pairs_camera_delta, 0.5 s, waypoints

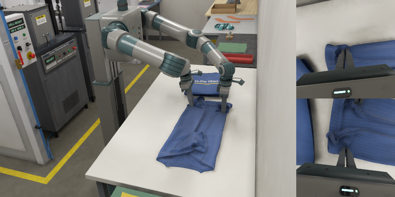R 268 35 1644, 26 87 41, -35 48 -80, 6. L 441 68 1563, 7 87 49, -35 48 -81, 6. Base. Camera 1687, -7 -87 -49

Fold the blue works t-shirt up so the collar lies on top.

R: position x=+0 y=-25 z=-11 rotation rx=+1.7 ry=-1.3 rz=-0.8 grip=-6 | L: position x=+1 y=-29 z=-7 rotation rx=+2.1 ry=-0.9 rz=-1.8 grip=+1 | base forward=+0 left=+0 turn_left=+0.0
